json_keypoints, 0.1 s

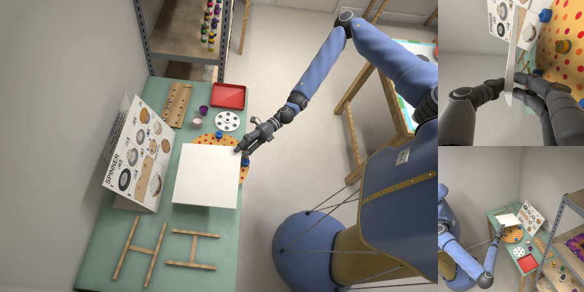R 669 0 196, 50 85 -17, -9 -15 -99, 8, tips 0 -18 176, 15 12 174, -15 12 174. Base. Camera 599 550 1114, 14 -50 -85, -93 -37 6
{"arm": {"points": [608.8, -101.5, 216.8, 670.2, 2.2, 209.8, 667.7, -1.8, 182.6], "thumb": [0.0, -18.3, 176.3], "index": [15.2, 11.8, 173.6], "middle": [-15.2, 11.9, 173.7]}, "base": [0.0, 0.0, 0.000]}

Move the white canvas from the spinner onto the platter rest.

{"arm": {"points": [601.6, -40.5, 216.1, 664.4, 61.5, 203.4, 662.3, 58.4, 183.8], "thumb": [0.0, 17.7, 153.3], "index": [15.2, 2.8, 172.6], "middle": [-15.2, 1.4, 171.3]}}
